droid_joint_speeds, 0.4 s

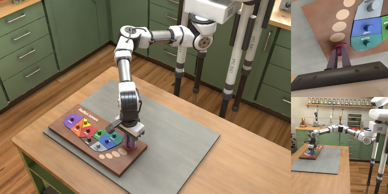R joints 37 101 -98 84 -78 83 48, 823 42 54, 1 0 -100, -5 -100 0, 14. Torso joints 605. Base. Camera 1407 553 1000, -59 -44 -67, -60 80 1

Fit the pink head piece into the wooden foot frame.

[0.00, 0.00, 0.00, 0.00, 0.00, 0.00, 0.00, 0.73, 0.000, 0.000, 0.000, 0.000]
